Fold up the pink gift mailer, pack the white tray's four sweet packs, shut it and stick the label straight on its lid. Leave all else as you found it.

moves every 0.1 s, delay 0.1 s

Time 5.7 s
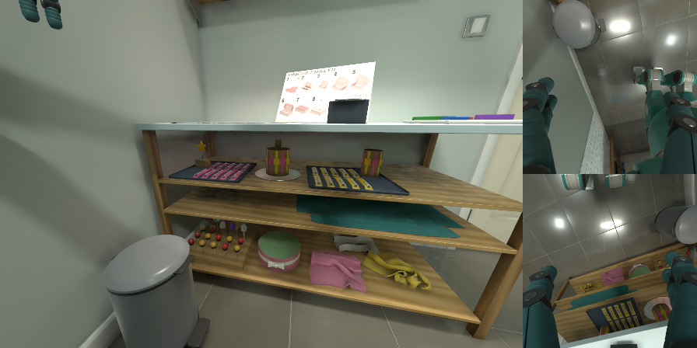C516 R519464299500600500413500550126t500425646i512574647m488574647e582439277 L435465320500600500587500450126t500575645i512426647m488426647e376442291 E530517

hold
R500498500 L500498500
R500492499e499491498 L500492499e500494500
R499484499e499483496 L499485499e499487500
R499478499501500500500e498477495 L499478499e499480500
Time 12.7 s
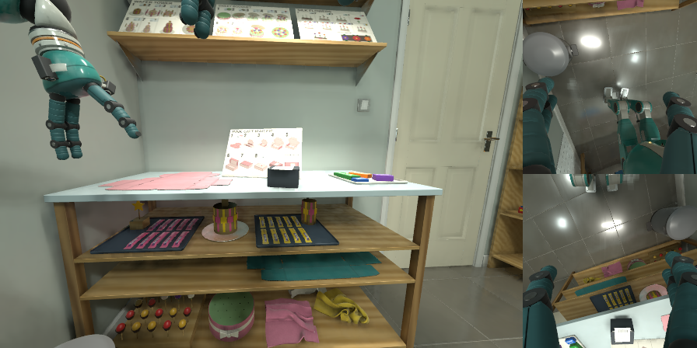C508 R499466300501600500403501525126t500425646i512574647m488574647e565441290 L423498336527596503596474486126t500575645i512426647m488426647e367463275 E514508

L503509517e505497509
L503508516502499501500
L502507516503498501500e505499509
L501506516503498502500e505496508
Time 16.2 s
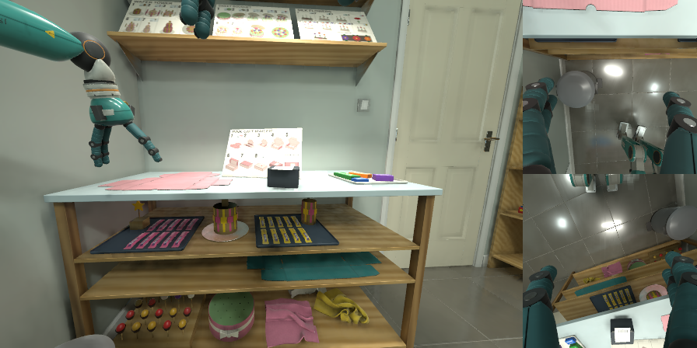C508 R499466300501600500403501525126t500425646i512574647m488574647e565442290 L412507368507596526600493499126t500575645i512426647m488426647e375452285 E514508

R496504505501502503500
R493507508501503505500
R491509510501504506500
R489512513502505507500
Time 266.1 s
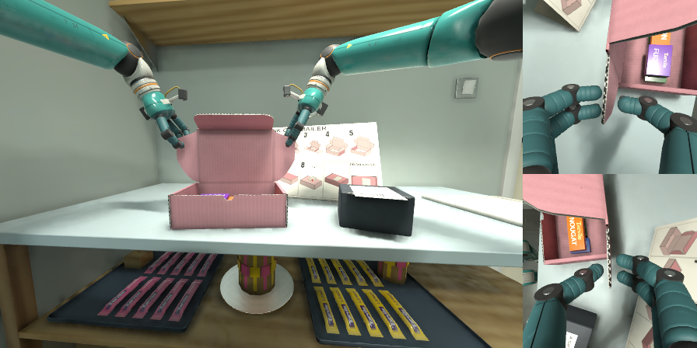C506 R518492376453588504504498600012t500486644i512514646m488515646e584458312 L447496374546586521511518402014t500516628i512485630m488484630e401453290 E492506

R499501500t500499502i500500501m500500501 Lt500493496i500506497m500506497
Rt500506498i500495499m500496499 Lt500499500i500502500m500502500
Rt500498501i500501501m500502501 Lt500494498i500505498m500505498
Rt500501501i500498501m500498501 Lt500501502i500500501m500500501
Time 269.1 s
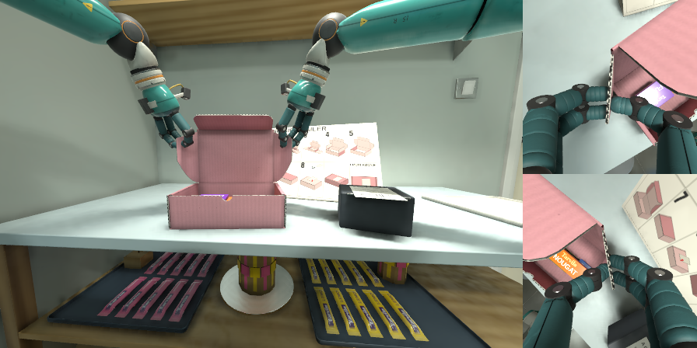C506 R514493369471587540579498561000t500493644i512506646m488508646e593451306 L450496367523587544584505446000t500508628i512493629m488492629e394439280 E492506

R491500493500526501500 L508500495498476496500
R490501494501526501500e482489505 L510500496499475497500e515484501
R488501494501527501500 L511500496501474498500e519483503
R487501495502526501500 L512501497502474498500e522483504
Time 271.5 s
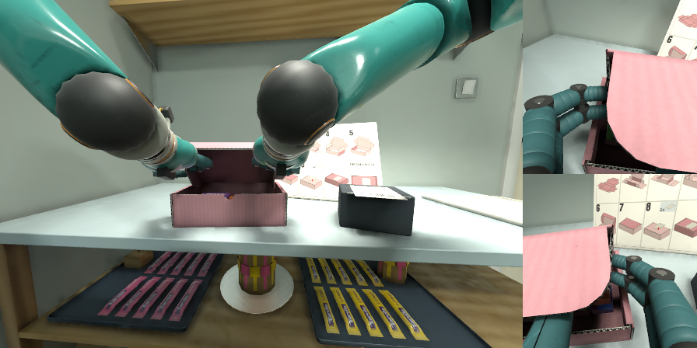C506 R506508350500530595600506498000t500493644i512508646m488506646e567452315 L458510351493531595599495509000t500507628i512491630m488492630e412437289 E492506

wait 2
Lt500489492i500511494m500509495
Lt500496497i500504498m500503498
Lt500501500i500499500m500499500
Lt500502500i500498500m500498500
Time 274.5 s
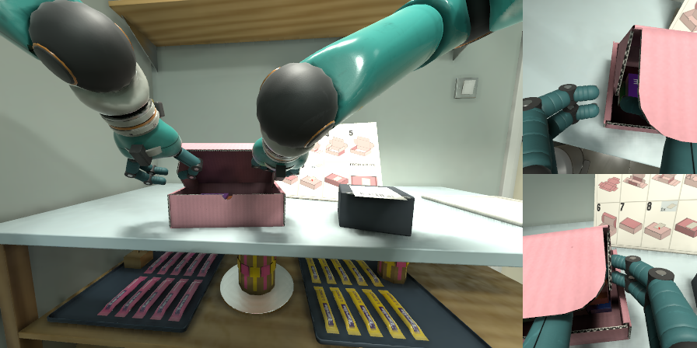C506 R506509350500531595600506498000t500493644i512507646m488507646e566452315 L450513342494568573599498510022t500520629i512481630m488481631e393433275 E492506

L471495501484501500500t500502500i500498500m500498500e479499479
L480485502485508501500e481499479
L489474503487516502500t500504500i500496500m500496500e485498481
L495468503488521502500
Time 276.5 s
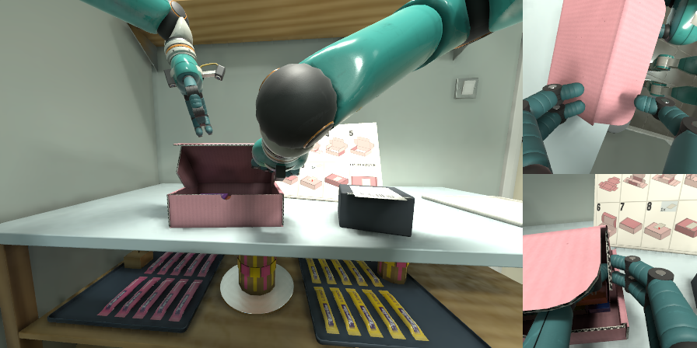C506 R506509350500531595600505498000t500493644i512507646m488507646e566452315 L471487348528595487515483403057t500537635i512463637m488462637e418440293 E492506

L517514500499509500500
L512519499t500501501
L510520499500501500500
L506513499
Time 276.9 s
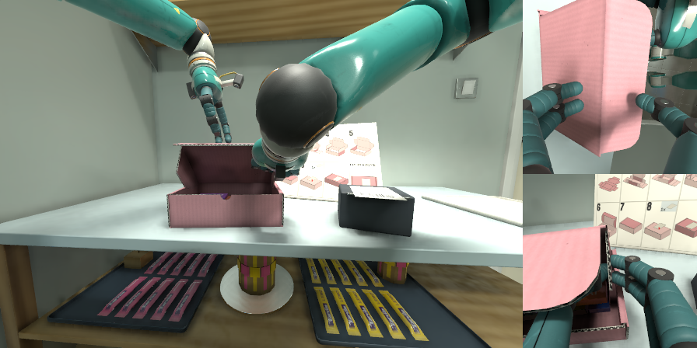C506 R506509350500531595600505498000t500493644i512507646m488507646e566452315 L478494348526595482503481402060t500539637i512462638m488462639e422444296 E492506

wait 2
Rt500520489i500483491m500483491
Rt500507497i500494498m500494498
Rt500499500i500501500m500501500
Rt500498500i500502500m500502500
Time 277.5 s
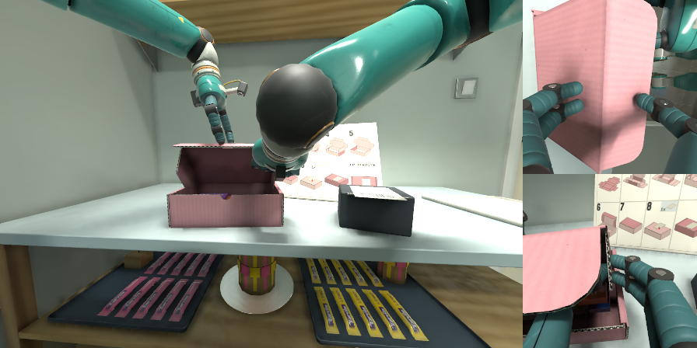C506 R506509350500531595600505498000t500492645i512508646m488508647e566452315 L479496347526595482502481402060t500539638i512462638m488462639e422445296 E492506

hold
hold
Rt500497500i500502500m500502500
Ri500502500 Lm500501500
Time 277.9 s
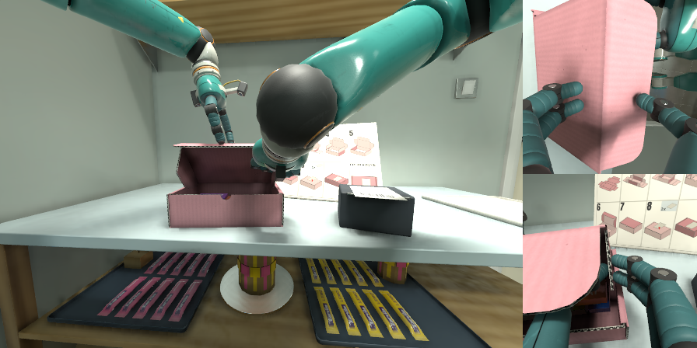C506 R506509350500531595600505498003t500490645i512510646m488511647e567452315 L479496347526595482503481402060t500539638i512462638m488462639e422445296 E492506

Rt500498500i500502500
Rm500500499
Rt500497500i500503500m500503499
Rt500496500i500503500m500503499 L499501499
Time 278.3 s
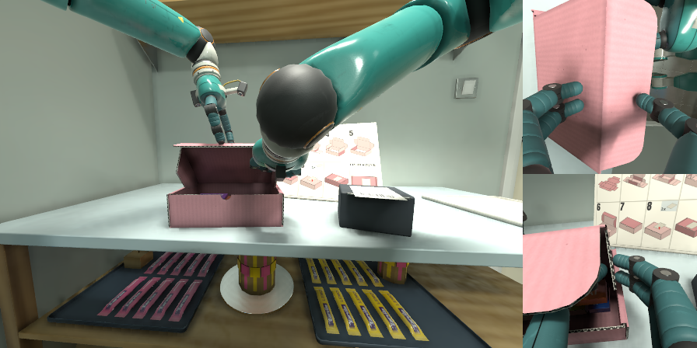C506 R506509350500531595600505498008t500488645i512512646m488513646e567452315 L479496347526595482503481402060t500539638i512462638m488462639e422445296 E492506

Rt500495500i500504500m500505499 L499502498501500500500
Rt500495500i500505500m500504500 L498503498
Rt500496501 L498503498501500500500
Rm500501501 L498503497501500500500
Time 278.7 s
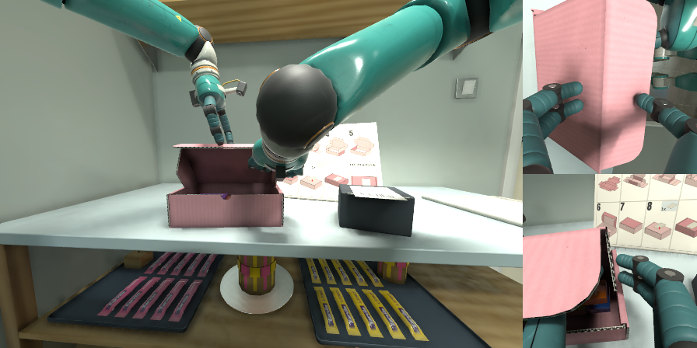C506 R506509350500531595600505498018t500482645i512517646m488518646e566452315 L478496347526595484502483402060t500539638i512462638m488461639e420444295 E492506

R500501499498500500500m500501501 L498503497502500500500m500502500
R500502492492500499500t500499500 L498502498
R501503485485500499500t500499500i500501500 L498502498
R501504482482500499500 L499502498500500500500
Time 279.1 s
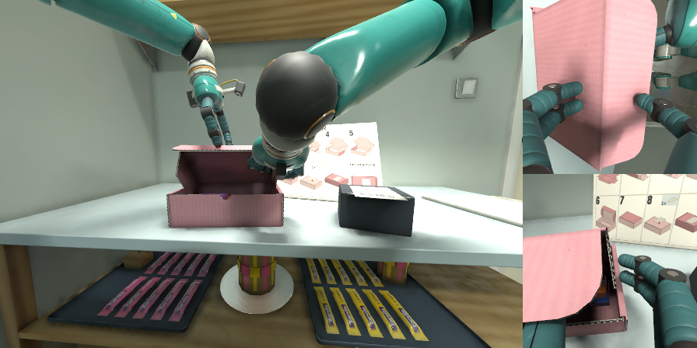C506 R506510347500541591600504498021t500480646i512518646m488519647e569451314 L478497346526595486502485401060t500539638i512462639m488461639e418444294 E492506

R504504483481500499500 Lm500503500
R514500492482500499500
R525497500483500500500
R531496504483500500500e545486480
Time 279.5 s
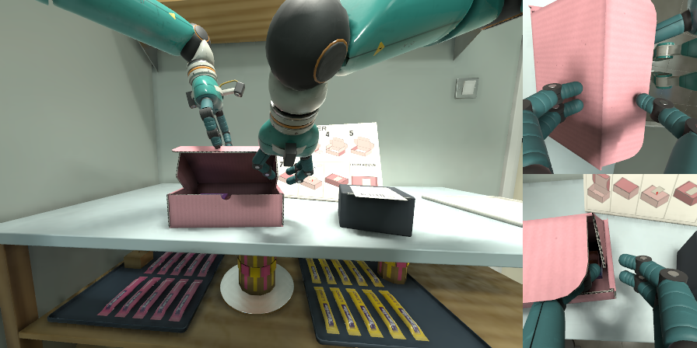C506 R512511343500564577600503497023t500479646i512519646m488519647e580446310 L478498346526596486502485401060t500539638i512462639m488462639e418444294 E492506

R532496505482500499500 L500500500
R529493509482500501500
R525490516482498504500t500502499m500499500
R517483530482495509500t500501500i500499500
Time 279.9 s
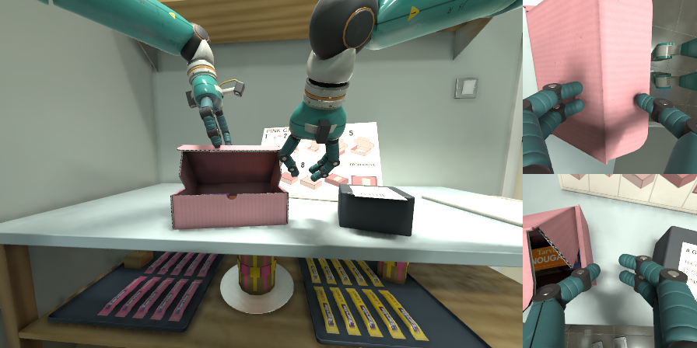C506 R523509345499580560600503497022t500480646i512519646m488519647e593443303 L478497346526595486502485401060t500539637i512462639m488462639e418444294 E492506

R509478543482493514500t500503500i500498500m500498500
R500483549483493516500t500505499i500497499m500496499
R494493550485493516500t500503500i500498500m500497500
R488503551487493516500t500505498i500496499m500496499
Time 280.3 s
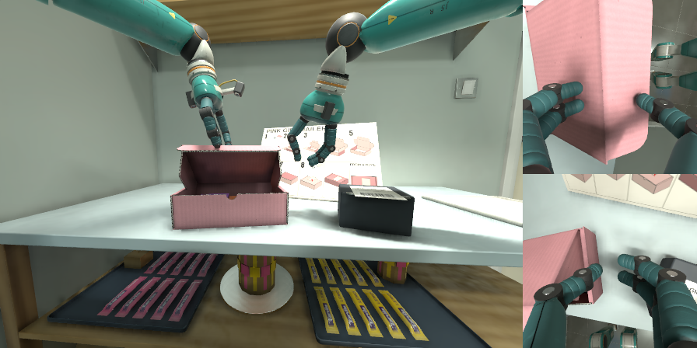C506 R525502365475590535597526503015t500484645i512517646m488516646e599446301 L478497346526596486502485401060t500539637i512462638m488462639e417444294 E492506

R485510550489493515500t500512495i500491497m500490497e471522525
R484513545490494514500t500503500i500497500m500497500
R485511539491495512500i500498501m500499501
R483514532493496510500t500501500i500499500m500498499
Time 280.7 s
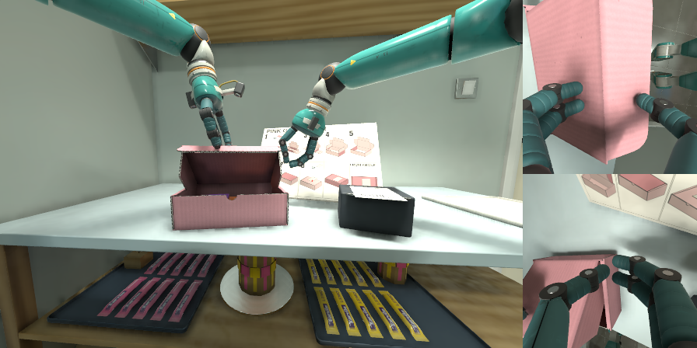C506 R518507384454587517589546506005t500489644i512512645m488511646e585457311 L478498346526596486502485401060t500539637i512462639m488462639e418444294 E492506

R476518524496498507500t500497501i500501501m500501501 Lm500501500
R470522515498499504500t500508497i500494498m500493498
R465524505t500498502i500500501m500501501
R464525499t500503499i500497499m500497499
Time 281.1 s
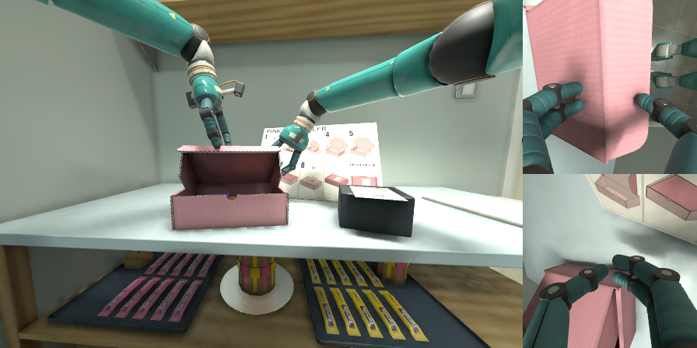C506 R507514391447584511585553506000t500492643i512510645m488508645e572465316 L478498346526596486502485401060t500539637i512462639m488462638e418444294 E492506

R464525497t500496502i500502501m500503501
R469521495i500501501
R478514491
R486506488t500498501i500501501
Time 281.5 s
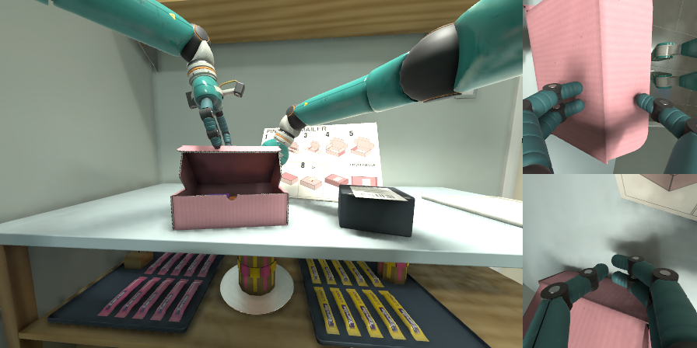C506 R492524388447584512585552506004t500489645i512511646m488510646e562470318 L478498346526596486502485401060t500539637i512462639m488462638e418444294 E492506

R491503487
R493502489
R497501494 Lm500500501
hold
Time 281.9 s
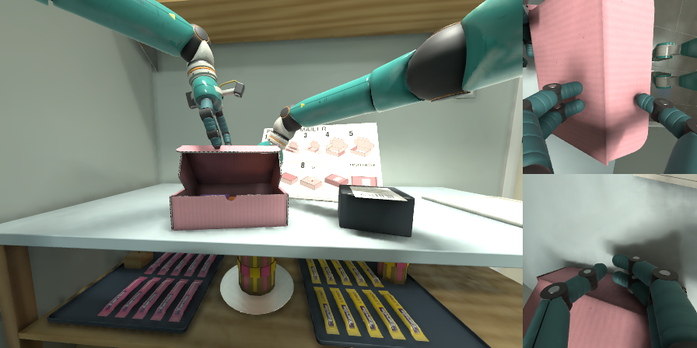C506 R489525384447584512585552506006t500488645i512511647m488511646e565470318 L478498346526596486502485401060t500539637i512462639m488463639e418444294 E492506

Rm500501501 Lm500499500
hold
R499500499502496500500 L501502500505498500500
R496500497505487499500 L504506498514496501500e482487488
R495501495508479498500 L505509497520496502500e479482484
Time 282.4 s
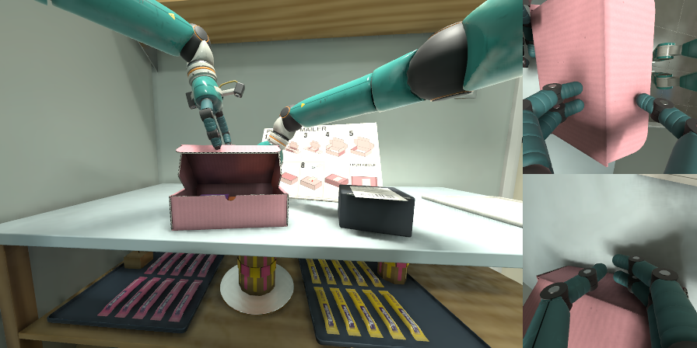C506 R489525384447584511585552511006t500488645i512511647m488512647e564470318 L478498346526596492504490401060t500539637i512462639m488462639e414442292 E492506

R494501494510476498500m500499500 L504510499519497501500
R496501496508481499500 L503511502516498501500
R498501498504490500500 L501512505512499501500m500501500
L500511506509499500500
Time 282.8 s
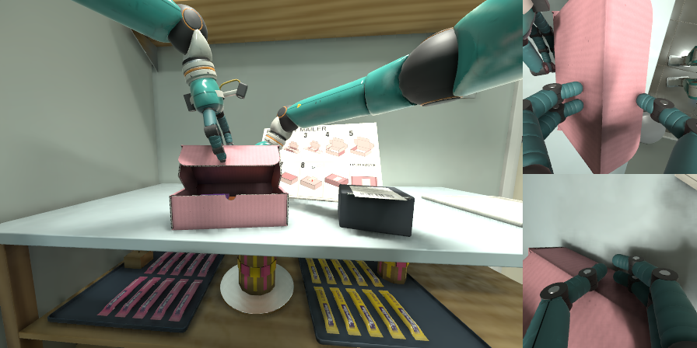C506 R487525382447584506579547540006t500488645i512511647m488511647e562472318 L479502346524596516508514401061t500539637i512462639m488461639e409438288 E492506

L499512506505500500500
L499512505503500500500
L500513504m500501500
L500514501501500500500t500499500
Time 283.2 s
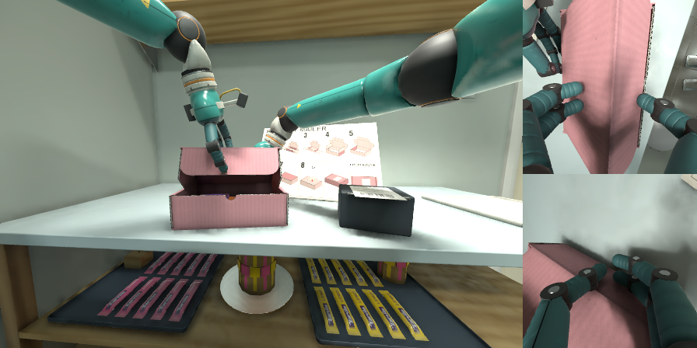C506 R487525382446584505577547542006t500488645i512511647m488511647e562472318 L479507349524594525509523403061t500540637i512462639m488462639e408439288 E492506

L500514498502500501500
L500513496t500497500m500502500
L500513494501500500500m500504500
L500512495t500496500m500505501
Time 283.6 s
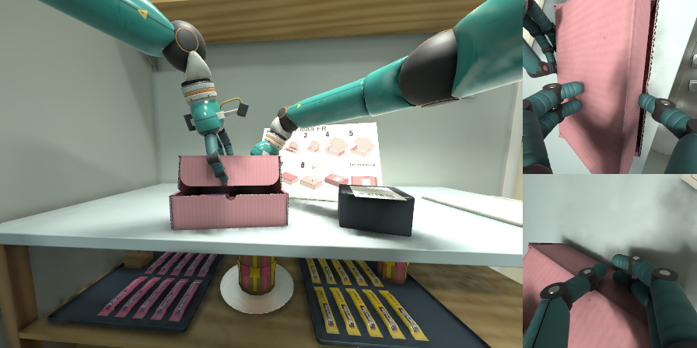C506 R487525382446584505578547542006t500488645i512511647m488511647e562472318 L479511348523593528508526404064t500541638i512462639m488459638e407440288 E492506

Lt500495500
L500504500499500500500m500506501
Lm500507500
Lt500494499m500508500
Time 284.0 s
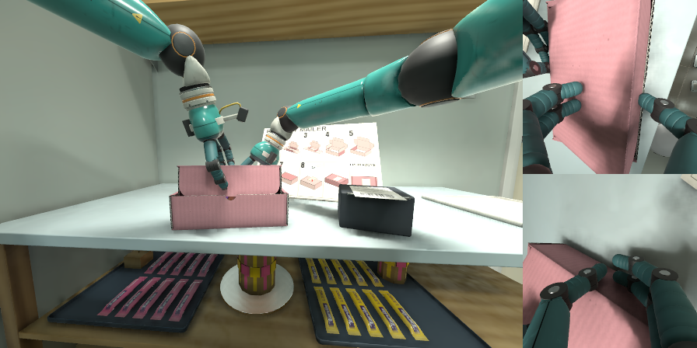C506 R487525382446584505578547542006t500488645i512511647m488511647e562472318 L479513346523593529508528404064t500541638i512462639m488459639e407440288 E492506

L500502500497500500500t500496503i500498504m500505505
L500501498495500501500
L500501497493499501500t500500506i500496506m500504508
L501501496492499501500t500500505m500502507
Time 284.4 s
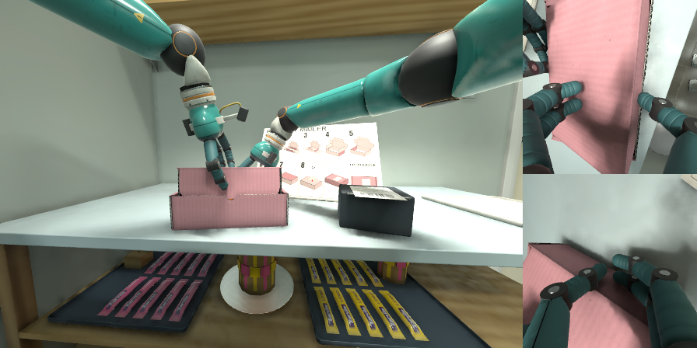C506 R487525382446584505578547542006t500488645i512511647m488511647e562472318 L479513346522594526508525403063t500540641i512459642m488459642e408440289 E492506

L501501495492500501500t500505505i500495504m500499507
L501501495492500501500t500506502m500497505
L501502495491500501500t500508500i500495501m500495502
L500504495489500501500m500495500
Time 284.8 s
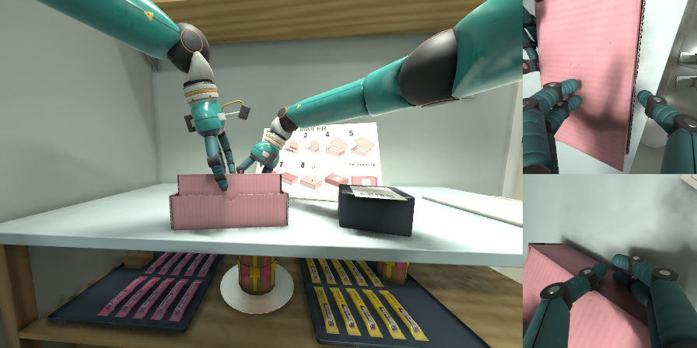C506 R487525382446584505578547542006t500488645i512511647m488511647e562472318 L479512344521596518509517402072t500544647i512454646m488456649e409440289 E492506

L500505495489500500500t500505499i500496500m500495499e507505505
L500508495490500499500m500496499
L500510496493500499500m500498499
L500513496m500500498
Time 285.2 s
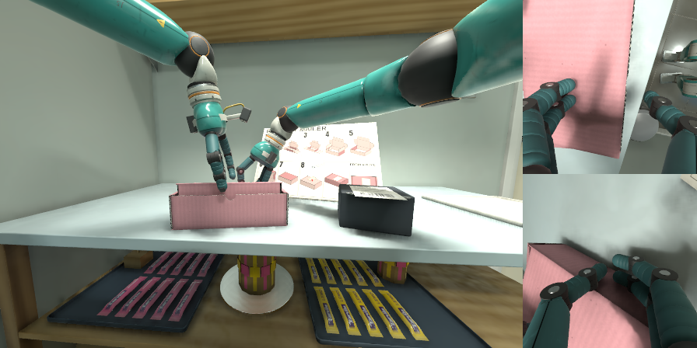C506 R487525382446584505578547542006t500488645i512511647m488511647e562472318 L480513342521598506509504400084t500550646i512451647m488448649e411442291 E492506

L500510498498500500500
L499507498m500504499
hold
L499503499m500506500
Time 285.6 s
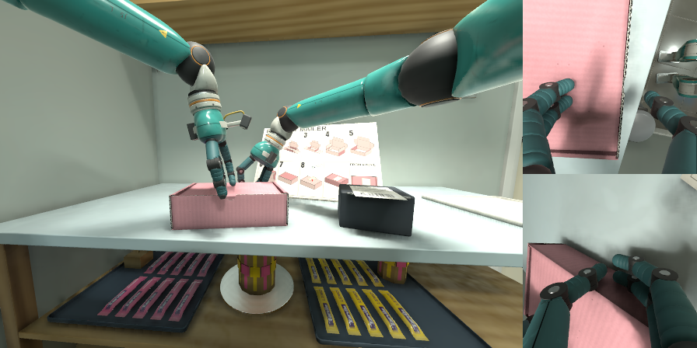C506 R487525382446584505578547542006t500488645i512511647m488511647e562472318 L480517341521598504509502400086t500551645i512450647m488445646e411444292 E492506

Lm500507500
Lm500507500
L500505499m500507500
L500506498m500507500
L500506498m500507501
hold
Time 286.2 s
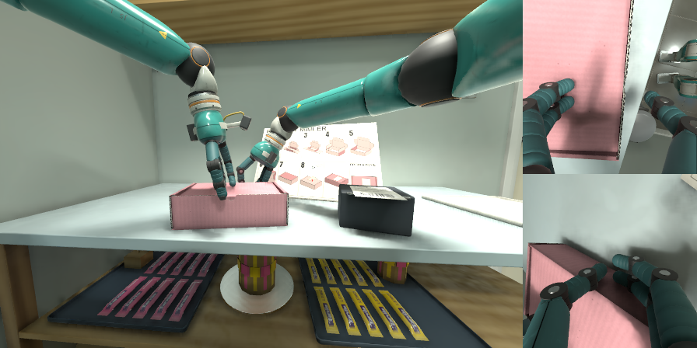C506 R487525382446584505578547542006t500488645i512511647m488511647e562472318 L480517341521598504509502400085t500551645i512450647m488448645e411444292 E492506

L500506498m500508502
L500507498m500508502
hold
Lm500509502
hold
